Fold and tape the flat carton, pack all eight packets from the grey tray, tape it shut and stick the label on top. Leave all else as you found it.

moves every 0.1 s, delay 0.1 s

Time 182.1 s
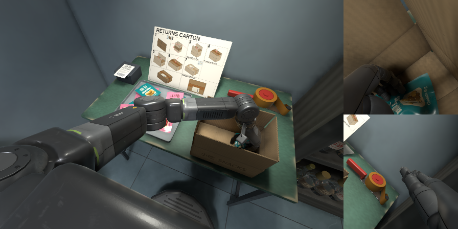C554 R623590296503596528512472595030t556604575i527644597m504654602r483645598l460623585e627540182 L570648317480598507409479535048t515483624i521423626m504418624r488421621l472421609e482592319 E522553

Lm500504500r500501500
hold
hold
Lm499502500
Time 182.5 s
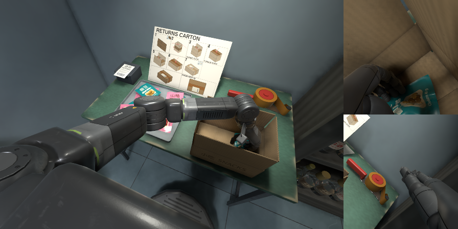C554 R623590296503596528512472595030t556604575i527644597m504654602r483645598l460623585e627540182 L570648317480598507409479535046t515483624i521424626m504422625r487423621l472421609e482592319 E522553

L499499499
hold
hold
hold
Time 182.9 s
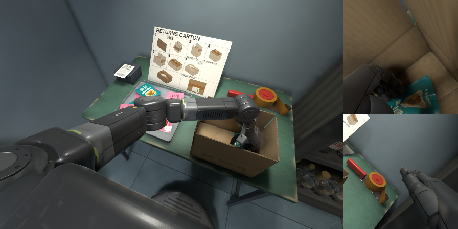C554 R623590296503596528512472595030t556604575i527644597m504654602r483645598l460623585e627540182 L570648317480598507409479535045t515483624i521424626m504423625r487423621l472421609e482592319 E522553

hold
Lm501500501
L499493500t500503500i500496500m501497501r500497500l500497500
L499472500t500509500i500491500m501490500r500491500l500491500
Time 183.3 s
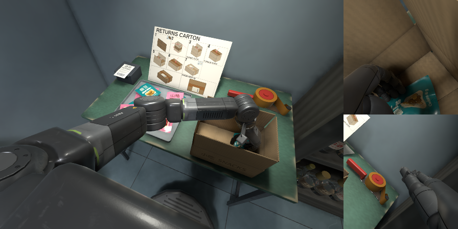C554 R623590296503596528512472595030t556604575i527644597m504654602r483645598l460623585e627540182 L570648316480598507409479535045t515483624i521424626m504423626r487423621l472420609e482592319 E522553

L499451500t500509500i500490500m500488500r500490500l500491500
L499440500t500507500m500490499
L498439500m500494499
L499439500
